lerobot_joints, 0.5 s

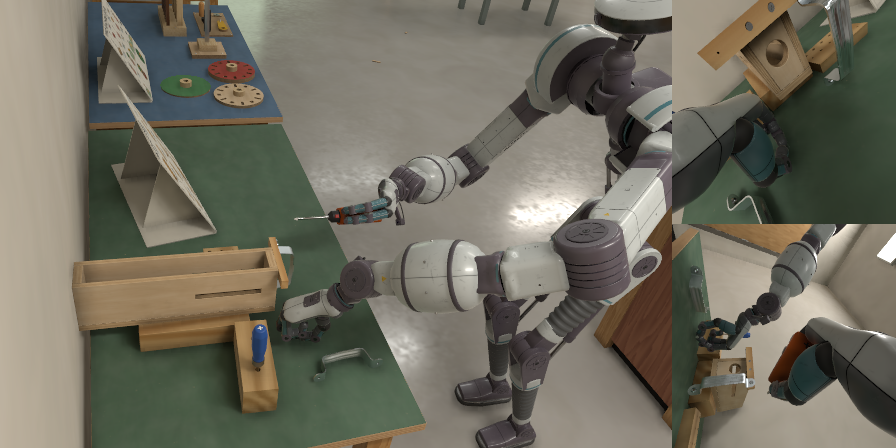R joints 35 23 -34 113 20 -8 -51, 726 32 999, 98 15 -14, -6 85 52, 35, tips 27 30 154, 30 87 155, 5 85 154. L joints 106 42 -115 79 58 -31 51, 868 251 808, 1 0 -100, -98 19 -1, 0, tips 25 -48 133, 28 -65 136, 9 -55 82. Torso joints 490. Base. Camera 1146 1197 1888, -26 -76 -60, -97 23 13
{"right_j1.pos": 35.5, "right_j2.pos": 23.4, "right_j3.pos": -33.9, "right_j4.pos": 113.4, "right_j5.pos": 19.8, "right_j6.pos": -8.3, "right_j7.pos": -50.9, "right_grip.pos": 30, "right_thumb_x.pos": 27.4, "right_thumb_y.pos": 30.4, "right_thumb_z.pos": 153.8, "right_index_x.pos": 29.9, "right_index_y.pos": 87.4, "right_index_z.pos": 155.1, "right_middle_x.pos": 5.2, "right_middle_y.pos": 84.9, "right_middle_z.pos": 153.8, "left_j1.pos": 106.0, "left_j2.pos": 41.7, "left_j3.pos": -115.0, "left_j4.pos": 79.4, "left_j5.pos": 58.4, "left_j6.pos": -31.0, "left_j7.pos": 51.0, "left_grip.pos": 0, "left_thumb_x.pos": 24.5, "left_thumb_y.pos": -47.7, "left_thumb_z.pos": 133.4, "left_index_x.pos": 28.1, "left_index_y.pos": -65.5, "left_index_z.pos": 135.5, "left_middle_x.pos": 8.6, "left_middle_y.pos": -55.4, "left_middle_z.pos": 82.0, "t1.pos": 489.7, "forward.pos": 0.0, "left.pos": 0.0, "turn_left.pos": 0.0}

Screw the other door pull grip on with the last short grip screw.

{"right_j1.pos": 35.4, "right_j2.pos": 23.4, "right_j3.pos": -33.8, "right_j4.pos": 113.5, "right_j5.pos": 19.8, "right_j6.pos": -8.5, "right_j7.pos": -50.8, "right_grip.pos": 17, "right_thumb_x.pos": 28.7, "right_thumb_y.pos": 58.3, "right_thumb_z.pos": 145.8, "right_index_x.pos": 29.6, "right_index_y.pos": 69.3, "right_index_z.pos": 150.9, "right_middle_x.pos": 5.5, "right_middle_y.pos": 78.2, "right_middle_z.pos": 151.2, "left_j1.pos": 106.1, "left_j2.pos": 41.5, "left_j3.pos": -115.4, "left_j4.pos": 73.6, "left_j5.pos": 90.2, "left_j6.pos": -23.8, "left_j7.pos": 6.0, "left_grip.pos": 0, "left_thumb_x.pos": 25.1, "left_thumb_y.pos": -51.2, "left_thumb_z.pos": 131.6, "left_index_x.pos": 28.6, "left_index_y.pos": -61.7, "left_index_z.pos": 133.6, "left_middle_x.pos": 8.6, "left_middle_y.pos": -55.3, "left_middle_z.pos": 79.5, "t1.pos": 490.0, "forward.pos": 0.2, "left.pos": 0.0, "turn_left.pos": 0.0}
